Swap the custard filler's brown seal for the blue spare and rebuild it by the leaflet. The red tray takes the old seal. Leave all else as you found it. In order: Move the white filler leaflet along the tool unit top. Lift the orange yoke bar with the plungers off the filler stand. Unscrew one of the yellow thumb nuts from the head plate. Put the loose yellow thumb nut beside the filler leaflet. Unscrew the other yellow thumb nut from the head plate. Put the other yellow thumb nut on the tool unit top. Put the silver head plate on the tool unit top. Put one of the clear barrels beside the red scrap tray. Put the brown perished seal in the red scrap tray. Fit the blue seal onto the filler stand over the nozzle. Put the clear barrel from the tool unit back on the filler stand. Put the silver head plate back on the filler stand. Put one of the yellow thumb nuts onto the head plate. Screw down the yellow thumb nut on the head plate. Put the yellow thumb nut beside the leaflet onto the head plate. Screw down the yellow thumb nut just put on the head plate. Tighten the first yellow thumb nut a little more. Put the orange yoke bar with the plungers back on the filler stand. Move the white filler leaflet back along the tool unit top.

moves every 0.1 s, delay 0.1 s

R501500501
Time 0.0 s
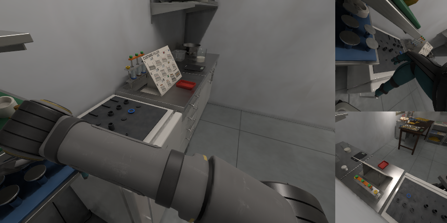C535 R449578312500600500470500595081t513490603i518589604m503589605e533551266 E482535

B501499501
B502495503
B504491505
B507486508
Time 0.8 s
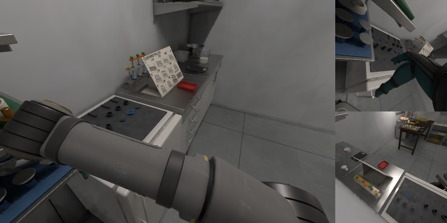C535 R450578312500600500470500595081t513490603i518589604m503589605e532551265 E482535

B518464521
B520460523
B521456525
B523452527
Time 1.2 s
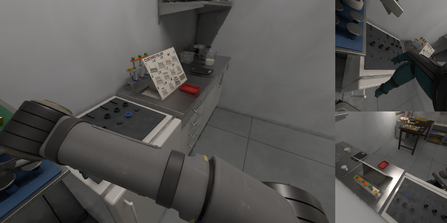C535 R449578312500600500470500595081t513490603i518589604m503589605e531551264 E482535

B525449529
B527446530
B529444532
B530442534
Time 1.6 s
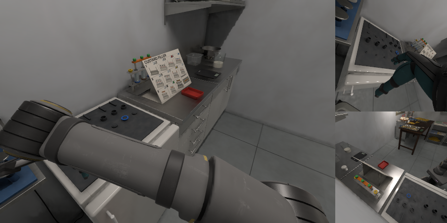C535 R449578312500600500470500595081t513490603i518589604m503589605e533551266 E482535

B531439535
B531437536
B532435537
B533434538
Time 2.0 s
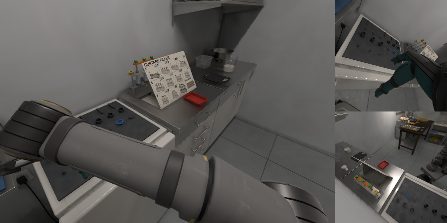C535 R449578312500600500470500595081t513490603i518589604m503589605e530551264 E482535

B534434538
B535433538
B535433538
B534433539
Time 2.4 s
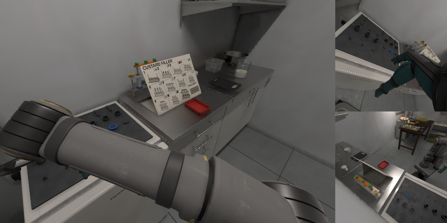C535 R449578312500600500470500595081t513490603i518589604m503589605e533551266 E482535

B534433539
B534434538
B533435537
B532436536
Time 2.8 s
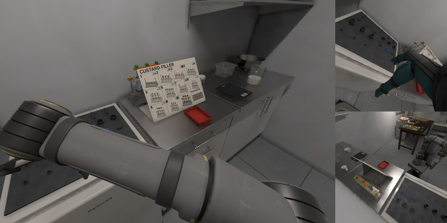C535 R449578312500600500470500595081t513490603i518589604m503589605e533551266 E482535

B531438535
B530440534
B529442533
B528445532
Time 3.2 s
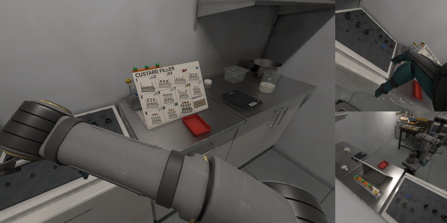C535 R449578312500600500470500595081t513490603i518589604m503589605e533551266 E482535

B527448530
B525451528
B522454526
B520458524
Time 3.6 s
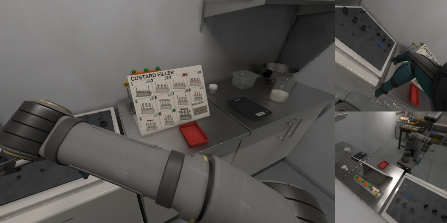C535 R449578312500600500470500595081t513490603i518589604m503589605e533551266 E482535

B519462522
B517465520
B515469517
B513474514
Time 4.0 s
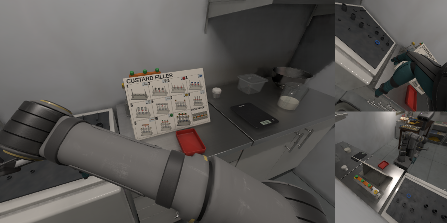C535 R449578312500600500470500595081t513490603i518589604m503589605e533551266 E482535

B510479512
B508484510
B506488507
B503493504
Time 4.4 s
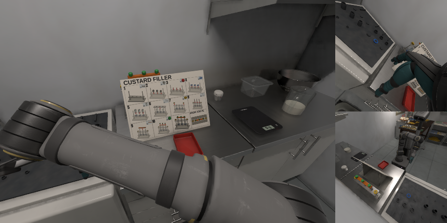C535 R449578312500600500470500595081t513490603i518589604m503589605e533551266 E482535

B503497501
B511499500
B526500500
B539500500
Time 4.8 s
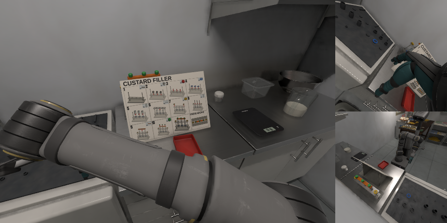C535 R449578312500600501470499595081t513490603i518589604m503589605e532551267 E482535

B544500500
B540500500
B527500500
hold
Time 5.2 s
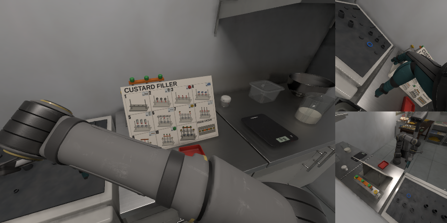C535 R449578312500600500470500595081t513490603i518589604m503589605e533551265 E482535

hold
hold
hold
hold
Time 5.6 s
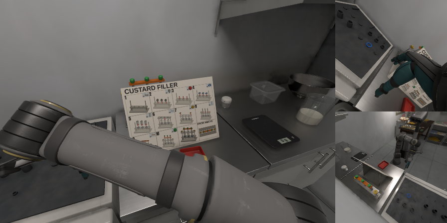C535 R449578312500600500470500595081t513490603i518589604m503589605e533551266 E482535

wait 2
R501498501
R501493501e500494500
R500487501e500487500
R500480501e500479500
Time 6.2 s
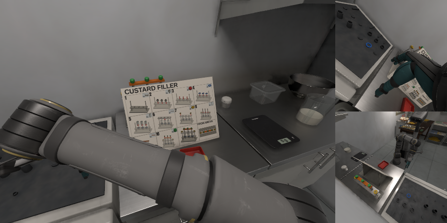C535 R449578312500600500470500595081t513490603i518589604m503589605e533551266 E482535

R500475501e500476500
R501470501e499475501
R501470501e499475501
R501472501e499475500
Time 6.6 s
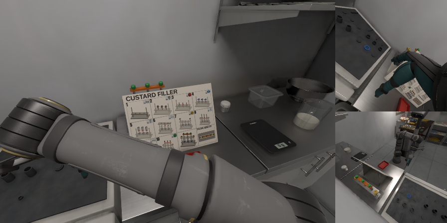C535 R449577312500600500470500595081t513490603i518589604m503589605e533551266 E482535

R500475501e500475500
R500475501e500475500
R501475501e500475500
R501476502e500475500
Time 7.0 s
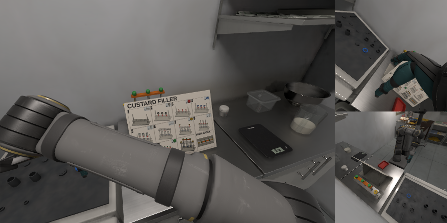C535 R449576312500600500470500595081t513490603i518589604m503589605e533551266 E482535

R501476501e500475500
R500475501e500475500
R500475501e500475500
R501474501e500475500
